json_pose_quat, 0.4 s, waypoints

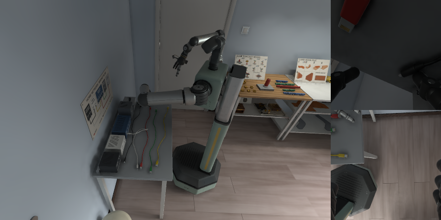R 411 -276 309, 30 13 -95, 43 -91 0, 126, tips 0 -75 145, 23 74 147, 0 74 147, -23 74 147. L 624 -5 24, 35 -36 -87, 58 81 -10, 70, tips 0 45 143, 23 -101 131, 0 -43 145, -23 -103 129. Base. Camera -70 1124 1016, 29 -72 -63, -91 -41 5
{"right": {"position": [0.411, -0.276, 0.309], "rotation": [0.034, -0.963, -0.215, -0.161], "gripper": 0.126, "thumb": [0.000, -0.075, 0.145], "index": [0.023, 0.074, 0.147], "middle": [0.000, 0.074, 0.147], "ring": [-0.023, 0.074, 0.147]}, "left": {"position": [0.624, -0.005, 0.024], "rotation": [0.227, 0.283, 0.924, -0.125], "gripper": 0.070, "thumb": [0.000, 0.045, 0.143], "index": [0.023, -0.101, 0.131], "middle": [0.000, -0.043, 0.145], "ring": [-0.023, -0.103, 0.129]}, "base": [0.000, 0.000, 0.000]}

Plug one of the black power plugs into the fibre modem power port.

{"right": {"position": [0.412, -0.276, 0.309]}, "left": {"position": [0.603, -0.013, 0.025], "rotation": [0.211, 0.319, 0.915, -0.126], "gripper": 0.069, "thumb": [0.000, 0.044, 0.143], "index": [0.023, -0.103, 0.129], "ring": [-0.023, -0.102, 0.130]}}
